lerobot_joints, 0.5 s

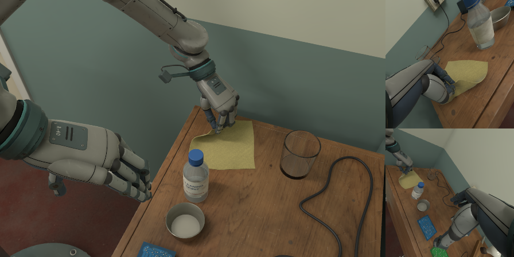R joints 151 30 56 107 99 61 -154, 499 0 291, 0 0 -100, 91 41 0, 93, tips 15 -10 122, 21 103 119, 4 105 123, -13 105 119, -28 101 98. L joints 134 16 -23 90 80 -45 -96, 582 371 38, 1 0 -100, -88 47 -1, 0, tips 17 -45 119, 22 -59 122, 4 -56 121, -12 -54 120, -27 -56 107. Torso joints 752. Camera 694 -234 709, -18 64 -74, 96 27 -1
{"right_j1.pos": 151.3, "right_j2.pos": 29.6, "right_j3.pos": 55.8, "right_j4.pos": 107.0, "right_j5.pos": 98.8, "right_j6.pos": 61.2, "right_j7.pos": -153.7, "right_grip.pos": 100, "right_thumb_x.pos": 14.8, "right_thumb_y.pos": -9.7, "right_thumb_z.pos": 122.0, "right_index_x.pos": 21.3, "right_index_y.pos": 103.4, "right_index_z.pos": 119.1, "right_middle_x.pos": 3.9, "right_middle_y.pos": 105.1, "right_middle_z.pos": 122.9, "right_ring_x.pos": -12.6, "right_ring_y.pos": 105.4, "right_ring_z.pos": 119.5, "right_little_x.pos": -28.4, "right_little_y.pos": 101.5, "right_little_z.pos": 98.4, "left_j1.pos": 134.5, "left_j2.pos": 15.9, "left_j3.pos": -23.2, "left_j4.pos": 90.4, "left_j5.pos": 79.6, "left_j6.pos": -45.1, "left_j7.pos": -96.4, "left_grip.pos": 0, "left_thumb_x.pos": 16.6, "left_thumb_y.pos": -45.1, "left_thumb_z.pos": 118.6, "left_index_x.pos": 21.6, "left_index_y.pos": -59.0, "left_index_z.pos": 122.1, "left_middle_x.pos": 3.8, "left_middle_y.pos": -55.6, "left_middle_z.pos": 121.5, "left_ring_x.pos": -12.4, "left_ring_y.pos": -53.9, "left_ring_z.pos": 119.9, "left_little_x.pos": -27.0, "left_little_y.pos": -55.8, "left_little_z.pos": 107.3, "t1.pos": 751.6}

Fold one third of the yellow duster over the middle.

{"right_j1.pos": 151.3, "right_j2.pos": 29.6, "right_j3.pos": 55.8, "right_j4.pos": 107.1, "right_j5.pos": 98.8, "right_j6.pos": 61.2, "right_j7.pos": -153.7, "right_grip.pos": 100, "right_thumb_x.pos": 14.8, "right_thumb_y.pos": -9.7, "right_thumb_z.pos": 122.0, "right_index_x.pos": 21.3, "right_index_y.pos": 103.4, "right_index_z.pos": 119.1, "right_middle_x.pos": 3.9, "right_middle_y.pos": 105.1, "right_middle_z.pos": 122.9, "right_ring_x.pos": -12.6, "right_ring_y.pos": 105.3, "right_ring_z.pos": 119.5, "right_little_x.pos": -28.4, "right_little_y.pos": 101.5, "right_little_z.pos": 98.4, "left_j1.pos": 131.5, "left_j2.pos": 12.9, "left_j3.pos": -23.7, "left_j4.pos": 89.9, "left_j5.pos": 86.7, "left_j6.pos": -32.5, "left_j7.pos": -91.1, "left_grip.pos": 0, "left_thumb_x.pos": 16.6, "left_thumb_y.pos": -52.8, "left_thumb_z.pos": 115.0, "left_index_x.pos": 20.7, "left_index_y.pos": -49.1, "left_index_z.pos": 119.1, "left_middle_x.pos": 4.0, "left_middle_y.pos": -54.4, "left_middle_z.pos": 121.1, "left_ring_x.pos": -12.4, "left_ring_y.pos": -53.8, "left_ring_z.pos": 119.9, "left_little_x.pos": -27.1, "left_little_y.pos": -55.7, "left_little_z.pos": 107.6, "t1.pos": 751.5}
